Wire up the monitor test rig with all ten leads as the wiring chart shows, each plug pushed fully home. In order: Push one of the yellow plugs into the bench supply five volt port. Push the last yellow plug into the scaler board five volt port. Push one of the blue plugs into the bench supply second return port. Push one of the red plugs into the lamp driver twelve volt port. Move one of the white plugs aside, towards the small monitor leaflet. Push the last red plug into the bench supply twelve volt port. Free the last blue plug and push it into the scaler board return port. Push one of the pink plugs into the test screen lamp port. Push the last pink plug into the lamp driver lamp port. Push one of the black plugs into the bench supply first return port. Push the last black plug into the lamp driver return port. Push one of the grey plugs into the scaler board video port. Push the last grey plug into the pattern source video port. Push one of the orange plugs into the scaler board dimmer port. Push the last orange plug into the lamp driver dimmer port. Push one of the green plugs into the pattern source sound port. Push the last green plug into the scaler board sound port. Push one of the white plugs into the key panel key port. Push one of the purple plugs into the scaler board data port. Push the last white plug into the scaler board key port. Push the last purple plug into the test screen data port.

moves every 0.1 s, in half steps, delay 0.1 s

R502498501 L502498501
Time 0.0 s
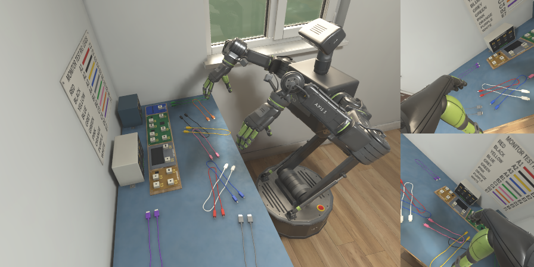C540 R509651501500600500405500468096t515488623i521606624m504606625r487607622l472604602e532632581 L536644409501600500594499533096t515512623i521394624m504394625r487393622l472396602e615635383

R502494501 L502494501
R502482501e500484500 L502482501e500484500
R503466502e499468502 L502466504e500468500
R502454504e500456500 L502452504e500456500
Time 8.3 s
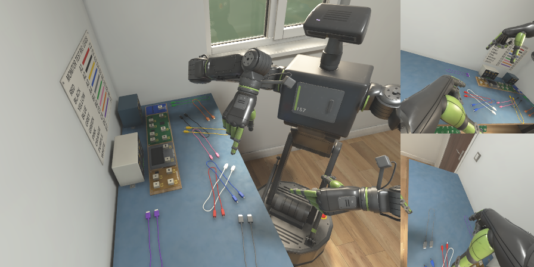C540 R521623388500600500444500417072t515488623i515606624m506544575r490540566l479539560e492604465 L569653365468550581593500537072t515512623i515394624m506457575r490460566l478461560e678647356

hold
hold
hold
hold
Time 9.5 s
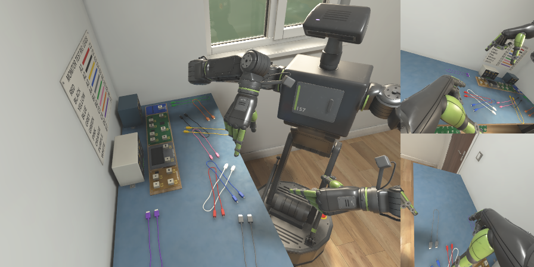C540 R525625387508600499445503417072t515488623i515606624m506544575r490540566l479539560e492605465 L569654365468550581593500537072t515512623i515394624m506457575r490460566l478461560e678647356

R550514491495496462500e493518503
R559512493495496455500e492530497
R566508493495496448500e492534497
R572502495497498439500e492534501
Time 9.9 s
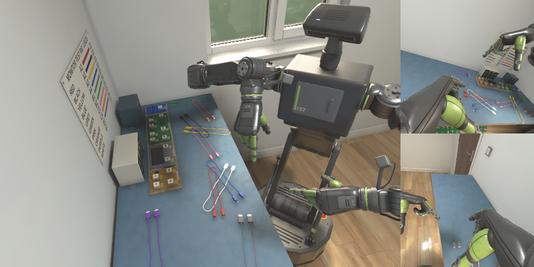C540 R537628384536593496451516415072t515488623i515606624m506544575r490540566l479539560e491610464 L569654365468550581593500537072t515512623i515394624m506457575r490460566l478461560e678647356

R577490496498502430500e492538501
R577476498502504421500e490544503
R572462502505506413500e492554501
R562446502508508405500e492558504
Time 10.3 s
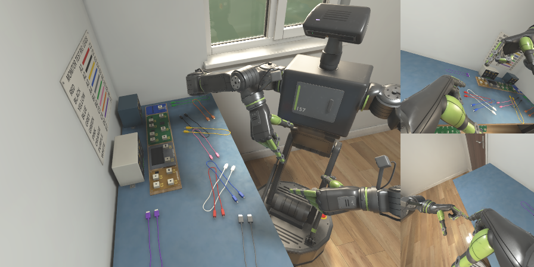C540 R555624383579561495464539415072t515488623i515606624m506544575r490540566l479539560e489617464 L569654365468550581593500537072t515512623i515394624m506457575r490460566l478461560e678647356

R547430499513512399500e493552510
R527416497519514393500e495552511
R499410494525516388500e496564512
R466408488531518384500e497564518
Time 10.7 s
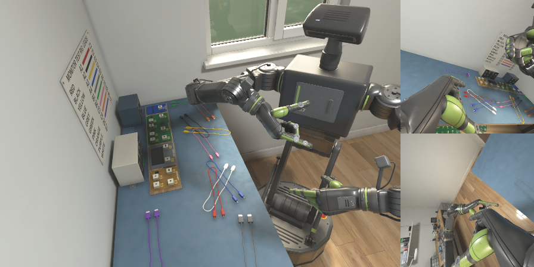C540 R564606382599492489497564423072t515488623i515606624m506544575r490540566l479539560e487628466 L569654365468550581593500537072t515512623i515394624m506457575r490460566l478461560e678647356

R432414479535518378500e498560523
R399428473540518374500
R371454467544518372500
R348484466545518370500
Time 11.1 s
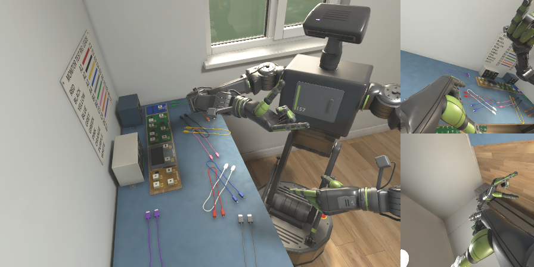C540 R546587375555424465548563439072t515488623i515606624m506544575r490540566l479539560e487641471 L569654365468550581593500537072t515512623i515394624m506457575r490460566l478461560e678647356

R334518471544520372500
R332550481542522375500
R340578494539524383500
R351604510538528392500e512550545
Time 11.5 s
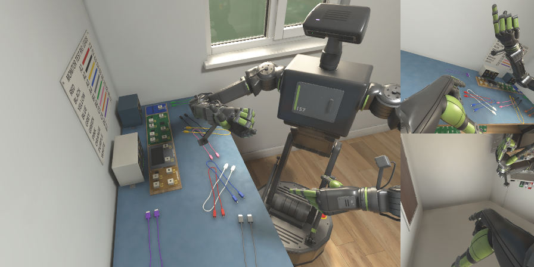C540 R508593369472427438580519442072t515488623i515606624m506544575r490540566l479539560e488653478 L569654365468550581593500537072t515512623i515394624m506457575r490460566l478461560e678647356

R368622527539530400500e514546546
R388640541541530404500e515542548
R403654554543532405500e517538549
R414666566544532404500e518534547
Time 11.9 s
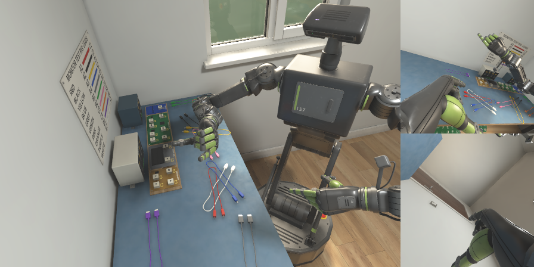C540 R479622374424487436565482426072t515488623i515606624m506544575r490540566l479539560e491663489 L569654365468550581593500537072t515512623i515394624m506457575r490460566l478461560e678647356

R428670577544532404500e520534541
R445662584542530407500e521532537
R465644588538526412500e521528532
R485628590533522415500e522526531
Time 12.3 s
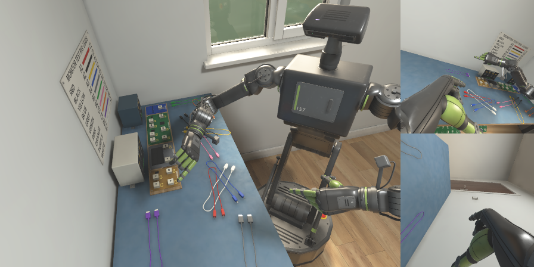C540 R465660391429558460530474408072t515488623i515606624m506544575r490540566l479539560e495670499 L569654365468550581593500537072t515512623i515394624m506457575r490460566l478461560e678647356

R504610591531518419500e521524529
R520592590527514424500e519520528
R532572586524510429500e519518528
R539554584522506435500e519514526
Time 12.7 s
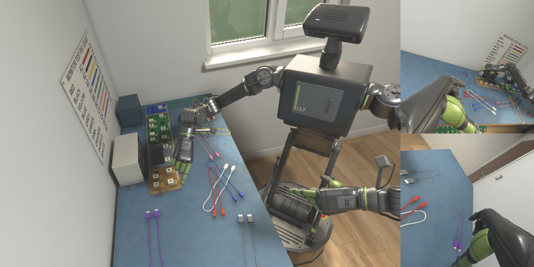C540 R468684411471594482506483402072t515488623i515606624m506544575r490540566l479539560e500675507 L569654365468550581593500537072t515512623i515394624m506457575r490460566l478461560e678647356

R540540578518502439500e517512524
R541526573515500444500e515510523
R540514568513500450500e514508522
R535506561511498456500e512506521
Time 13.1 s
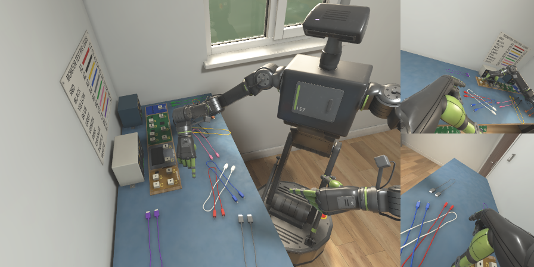C540 R478693428514599494500494400072t515488623i515606624m506544575r490540566l479539560e504678513 L569654365468550581593500537072t515512623i515394624m506457575r490460566l478461560e678647356

R532500555508498461500e510504517
R528494547506498467500e510502517
R523492541504496473500e508502513
R519494536503496478500
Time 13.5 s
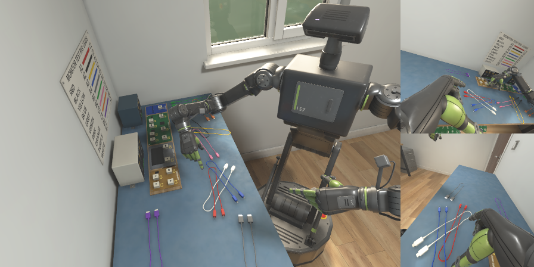C540 R486693439540592499500499400072t515488623i515606624m506544575r490540566l479539560e507679517 L569653365468550581593500537072t515512623i515394624m506457575r490460566l478461560e678647356

R516494526503496482500
R512494518501498488500
R505494511
R504496505501500498500
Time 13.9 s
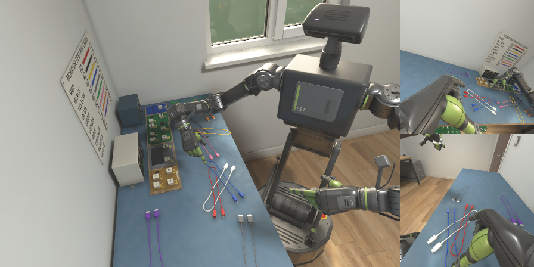C540 R489692444550587501502500400072t515488623i515606624m506544575r490540566l479539560e508679520 L569654365468550581593500537072t515512623i515394624m506457575r490460566l478461560e678647356

hold
hold
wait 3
R503496502
hold
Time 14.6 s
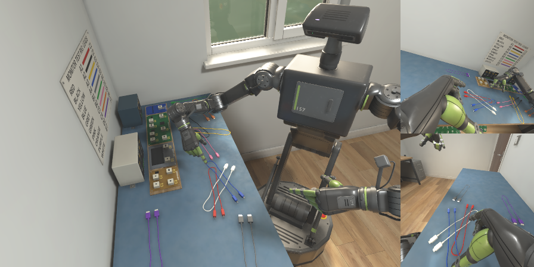C540 R489691444550587501502500400072t515488623i515606624m506544575r490540566l479539560e508679520 L569654365468550581593500537072t515512623i515394624m506457575r490460566l478461560e678647356

hold
hold
R496504527505504503500t500511502i500489502
R490512556511512505500
R483518586521524512500t500513501i500487500
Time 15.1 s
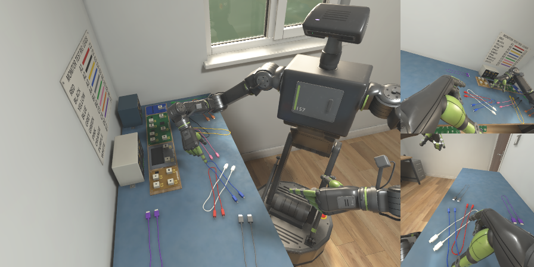C540 R488692448549587502500503400062t515494625i515598625m506544575r490540566l479539560e510678524 L569654365468550581593500537072t515512623i515394624m506457575r490460566l478461560e678647356

R479522603532536518500t500509496i500489492
R480520601537544524500t500509492i500489487
R484518589539548528500t500510486i501489484e547498551
R487516574540552531500t501510486i501490490
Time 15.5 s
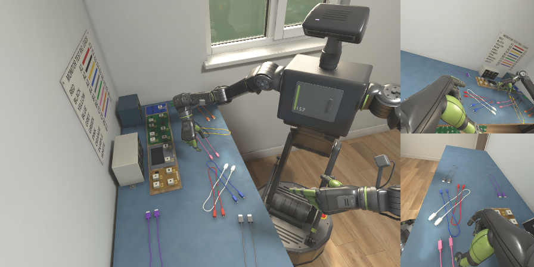C540 R484697466540591509475520405042t515506621i515583618m506544575r490540566l479539560e517677535 L569653365468550581593500537072t515512623i515394624m506457575r490460566l478461560e678647356

R489514564537554531500t501511489i501490495
R492510556533554533500t501512495i501491499
R493510551529554535500t501511498
R493508544525554537500t501509500i501495500
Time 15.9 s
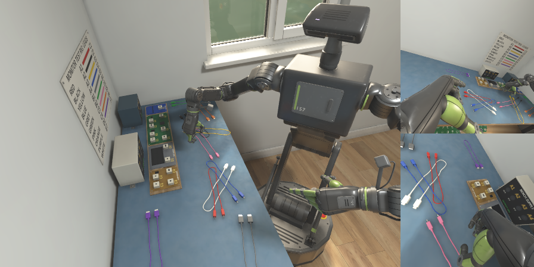C540 R480701481525595521436532430022t517520607i517570608m506544575r490540566l479539560e527677543 L569654365468550581593500537072t515512623i515394624m506457575r490460566l478461560e678647356

R495508541522554538500t500502500i500498499
R495508538518556540500t500503498i502490496m500500498r500501498l500500498
R496508537515556540500t500499500i500498500m500499500r500501500l501500500
R498508533511556540500t501502500m500500501
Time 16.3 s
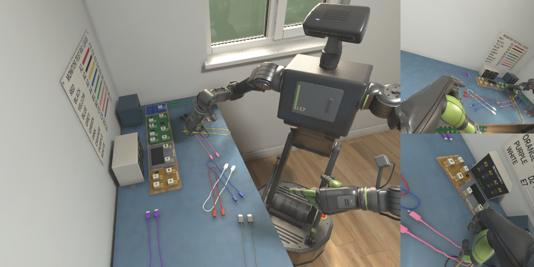C540 R478703491509595529407518468011t517528606i518564607m506544574r490540566l478539559e534679546 L569654365468550581593500537072t515512623i515394624m506457575r490460566l478461560e678647356

R498508530507556542500t501506498i501495499m500500499r500500499l500500499
R496510529503558541500t500501500i500500501m500501500r500499500l499500500
R496508529500558542500l500500501
R498508528495556541500i499504501m500500501r500500501l500500501e525530479
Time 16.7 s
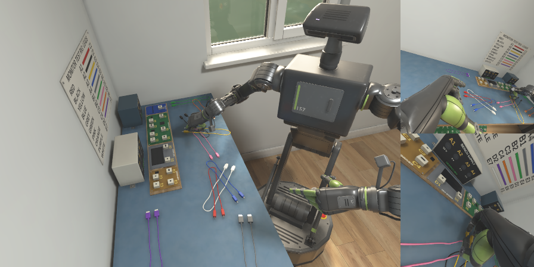C540 R477705498494594533401490510005t518532605i519560606m506544573r490540565l478539559e540683544 L569654365468550581593500537072t515512623i515394624m506457575r490460566l478461560e678647356

R498508528490556542500e530534472
R498508528485556541500e549554449
R499510526484556540500e564570420
R499510526481556538500e571570400
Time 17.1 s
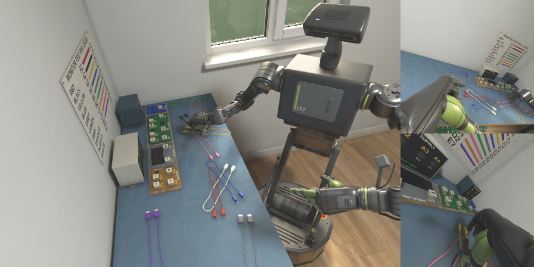C540 R475707504479593532422465551009t517530606i518564608m506544574r490540566l478539560e548692537 L569654365468550581593500537072t515512623i515394624m506457575r490460566l478461560e678647356

R499510526477554535500e558554401
R500510524473552535500
R499512526471552534500
R497514525468554531500
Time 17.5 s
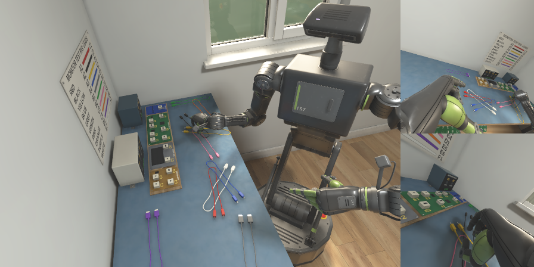C540 R474709509467591526460461583009t517530606i518564608m506544574r490540566l478539560e560704517 L569654365468550581593500537072t515512623i515394624m506457575r490460566l478461560e678647356

R497516525466552530500
R497514525465550529500e499512450
R499514526464546526500e494508457
R499516526469538520500
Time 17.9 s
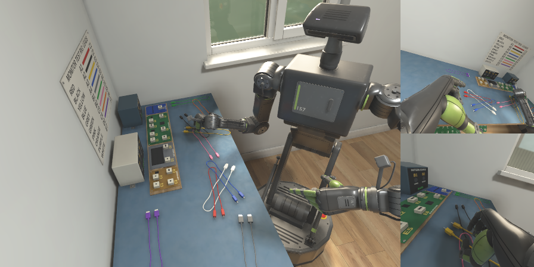C540 R473713514455587518503481598009t517530606i518564608m506544574r490540566l478539560e560707505 L569654365468550581593500537072t515512623i515394624m506457575r490460566l478461560e678647356

R497516525476526513500
R498510516487514508500
R500502507
hold
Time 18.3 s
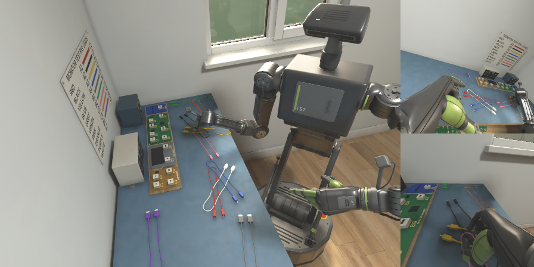C540 R472716518449585513524500597009t517530606i518564608m506544574r490540566l478539560e560708499 L569654365468550581593500537072t515512623i515394624m506457575r490460566l478461560e678647356

hold
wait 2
R499500502
hold
R499498502
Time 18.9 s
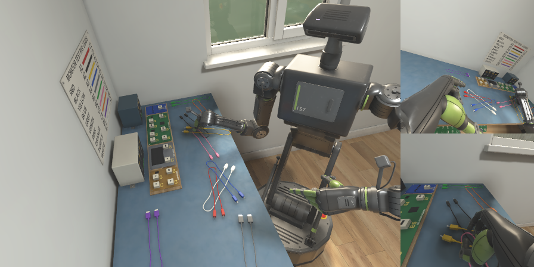C540 R472716518448585513524500597009t517530606i518564608m506544574r490540566l478539560e560708499 L569654365468550581593500537072t515512623i515394624m506457575r490460566l478461560e678647356

hold
hold
R485508497500498500500
R469520495
R469532495500496500500
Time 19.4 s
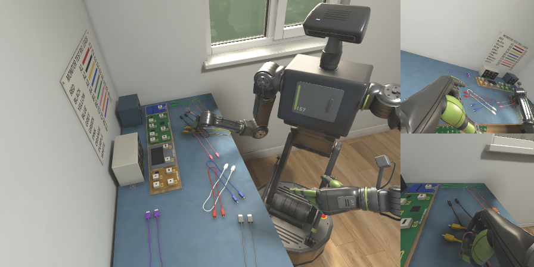C540 R468718518448585513524500597009t517530606i518564608m506544574r490540566l478539560e557708498 L569654365468550581593500537072t515512623i515394624m506457575r490460566l478461560e678647356

R481538496
R488530499
R492518501
R489508505
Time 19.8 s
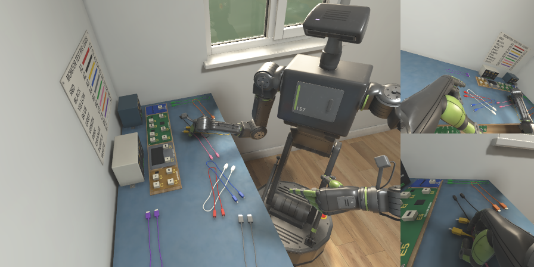C540 R465724517448585512522500597009t517530606i518564608m506544574r490540566l478539560e557708498 L569654365468550581593500537072t515512623i515394624m506457575r490460566l478461560e678647356

R484504506e486498510
R478500507
R477500508500498500500l501500500
R480502508
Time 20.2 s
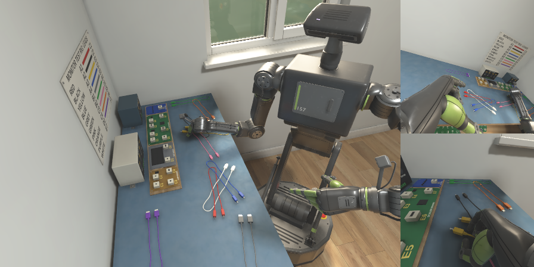C540 R461725518448585512522500597009t517530606i518564608m506544574r490540566l478539560e554708499 L569654365468550581593500537072t515512623i515394624m506457575r490460566l478461560e678647356

R484502506r499500500
hold
R496504502
hold
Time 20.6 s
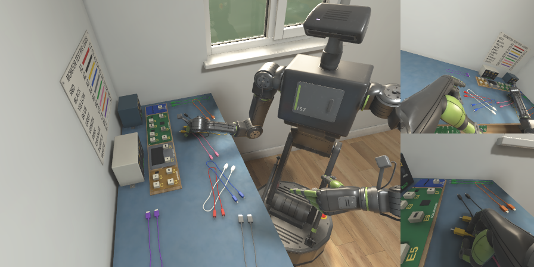C540 R459725519448585512522500598009t517530606i518564608m506544574r490540566l479539560e552707499 L569654365468550581593500537072t515512623i515394624m506457575r490460566l478461560e678647356

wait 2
Rt500505500i500495500
R497502500
Ri501495500
Ri501495500
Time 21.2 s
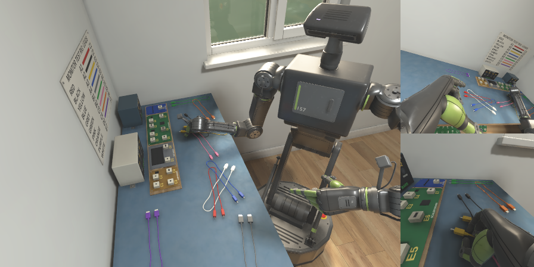C540 R459725519449585512522500598004t518533606i518561608m506544574r490540566l479539560e552707499 L569654365468550581593500537072t515512623i515394624m506457575r490460566l478461560e678647356

Rt500501500i501495500
Rt500497500i500495500
Ri500495500
Ri501495499
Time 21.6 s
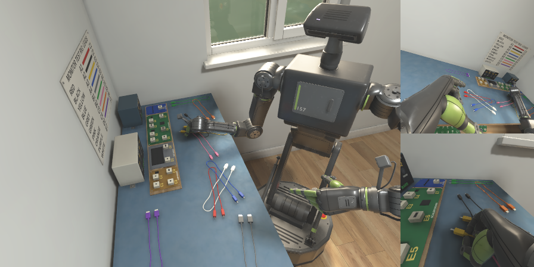C540 R459725519448585512522500598001t518533606i519554608m506543574r490540566l479539560e552707499 L569654365468550581593500537072t515512623i515394624m506457575r490460566l478461560e678647356

Ri501495499
Ri501495499
Rt500502499i500499499
Rt501508497i501495496m500500498r500500498l500500498
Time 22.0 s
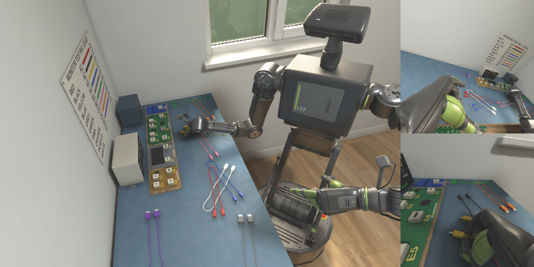C540 R459725519449585512522500598000t518531606i520550607m506543574r490540566l479539560e552707499 L569654365468550581593500537072t515512623i515394624m506457575r490460566l478461560e678647356

Rt501513494i502491493m500500497r500500497l500500497
Rt501515493i502488492m500500497
Rt501514494i502489493m500500497r500500497l501501497
Rm500500497r500500497
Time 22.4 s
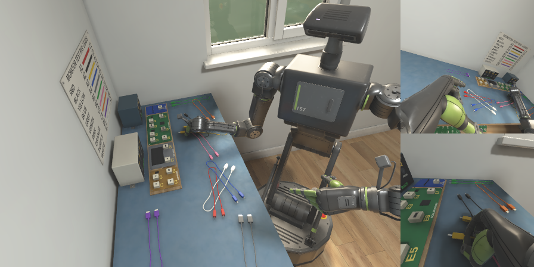C540 R459725519449585512522500598000t518537604i520547605m506544571r490540564l479539557e552707499 L569654365468550581593500537072t515512623i515394624m506457575r490460566l478461560e678647356

Rt502514493i503488491m500500497l501501498
R498500499m500500497r500500497l500500498
Rm500500497l500500498
Rm500500497r500500497l500500498
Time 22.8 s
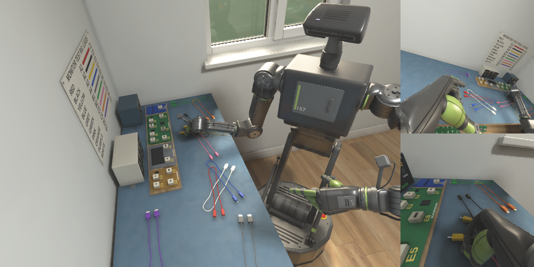C540 R459725519448585512521500598000t518538605i520547606m506544567r490541561l479540554e552707499 L569654365468550581593500537072t515512623i515394624m506457575r490460566l478461560e678647356

Rm500500497r500501497l500501498
Rl500501498
Rm500501498r500501497
Ri503488491
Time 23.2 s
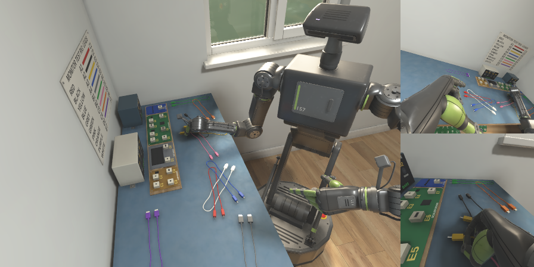C540 R459725519448585511521500598000t518538605i520547606m506544564r490542558l478541552e552707499 L569654365468550581593500537072t515512623i515394624m506457575r490460566l478461560e678647356

Rt501509496i501494495m500500502r500500501l500500501
R502496501500498500500t500499499i499507499m500499507l500499503
R500496500500488500500t500493502i498516501m500500507r500498507l501498507
R499498502500476500500t500490502i497516502m500500506r500499505
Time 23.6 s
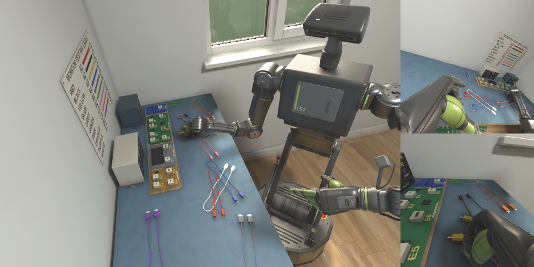C540 R459725518448585511521500598000t518539605i520549606m506544566r490542558l478541553e552707499 L569654365468550581593500537072t515512623i515394624m506457575r490460566l478461560e678647356

R495498504500470500500i498512502m500500505
R492498501499468502500i499504501r500500503l500500502e518492554
R486498500499470502500t500499500i500500501r500500504e507486569
R482498497498474499500i500498500r500500504e499482568
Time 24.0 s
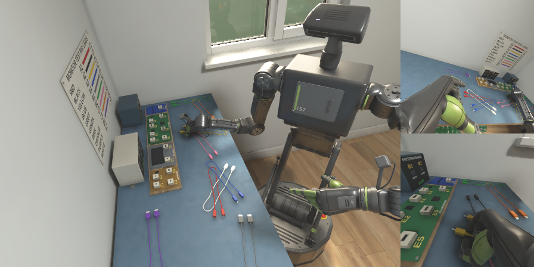C540 R457725518447585499498500600011t518529607i517566608m506544574r490540564l479539559e556706511 L569654365468550581593500537072t515512623i515394624m506457575r490460566l478461560e678647356

R482500494498482499500t500501500r500500503e489484546
R483502496e487490525
R490502497e490496510
R494502498e495500504
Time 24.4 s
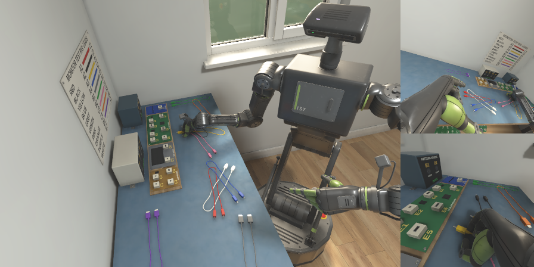C540 R454725516448585493487500599009t518530607i517564608m506544574r490540568l479539560e554704517 L569653365468550581593500537072t515512623i515394624m506457575r490460566l478461560e678647356

Rr499500500
R496502499499500502500
Rr499500499
hold
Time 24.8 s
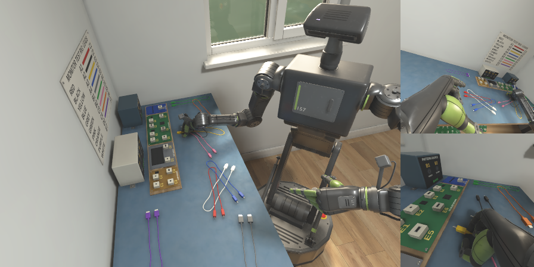C540 R454725516448585494488500599009t518530607i518564608m506544574r490540567l479539560e554704517 L569653365468550581593500537072t515512623i515394624m506457575r490460566l478461560e678647356

R498498499r500500499
R498480499
R502460501
R519450504
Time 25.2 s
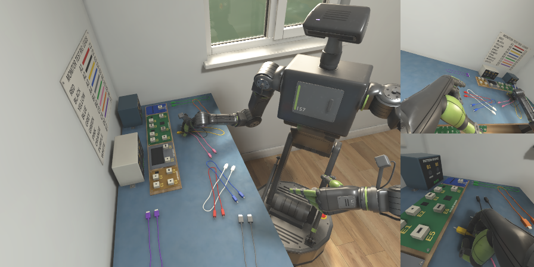C540 R453722516447585493487500599009t518530607i518564608m506544574r490540567l479539560e553704517 L569654365468550581593500537072t515512623i515394624m506457575r490460566l478461560e678647356

R538454505
R543464506e524496515
R534474507
R519486504
